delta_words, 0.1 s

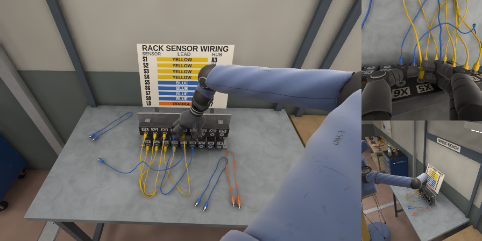R 10 721 616, -29 96 1, -96 -29 4, 4, tips 0 -16 159, 15 8 161, -15 14 161. Base. Camera 853, 0 70 72, 100 0 0

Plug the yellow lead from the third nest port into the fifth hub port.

R down 1 near 1 tipaway 0 close 4t500509494i500494495m500492495 B500500500
